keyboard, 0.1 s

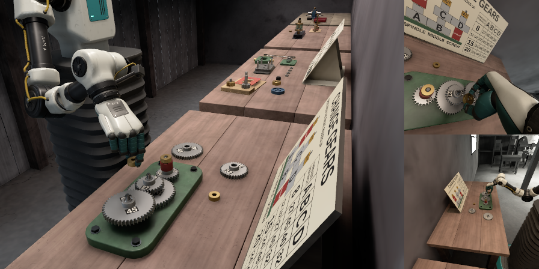R -166 365 636, 1 100 0, 64 -1 -76, 13, tips 16 27 124, 16 64 125, 7 45 63, -10 42 56, -22 42 51. Base. Camera 1354, -1 44 90, 100 3 0

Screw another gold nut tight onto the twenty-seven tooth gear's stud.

> d1 r2 x13
